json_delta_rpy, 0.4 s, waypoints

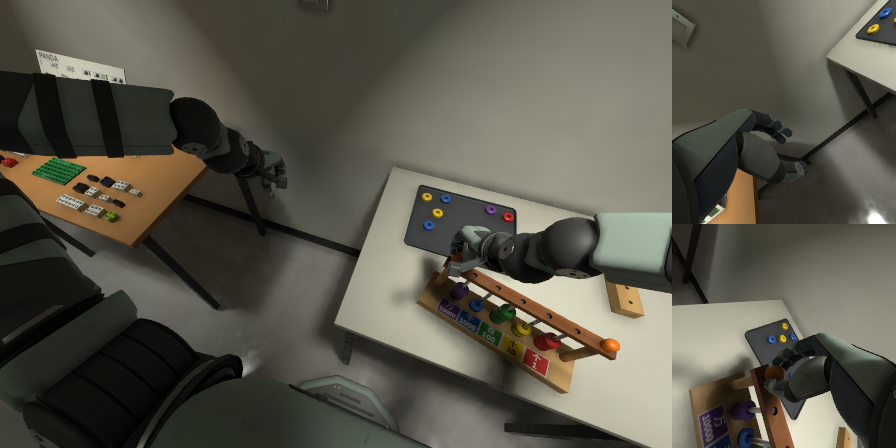R 476 -119 178, 0 0 -100, 96 28 0, 19, tips 13 23 105, 21 53 106, 6 56 105, -8 35 49. L 476 306 239, 1 0 -100, -99 -13 -1, 38, tips 13 -14 104, 20 -64 106, 5 -65 105, -8 -34 55. Base. Head 21 54. Camera 123 27 692, 54 20 -81, 35 -94 0

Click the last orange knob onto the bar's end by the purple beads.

{"right": {"position": {"x": -0.1, "y": 0.1, "z": 4.3}, "grip": 0.01, "thumb": {"thumb_x": 0.6, "thumb_y": 9.6, "thumb_z": -2.3}, "index": {"index_x": -1.3, "index_y": -5.5, "index_z": -1.4}, "middle": {"middle_x": -0.7, "middle_y": -5.1, "middle_z": -1.3}, "ring": {"ring_x": 0.0, "ring_y": -1.1, "ring_z": 5.4}}, "left": {"position": {"x": -0.3, "y": -0.1, "z": 0.2}, "thumb": {"thumb_x": -0.1, "thumb_y": -0.3, "thumb_z": 0.0}, "middle": {"middle_x": 0.0, "middle_y": -0.1, "middle_z": 0.0}, "ring": {"ring_x": 0.0, "ring_y": 0.6, "ring_z": -0.6}}, "head": {"pan": -0.1, "tilt": -0.1}}
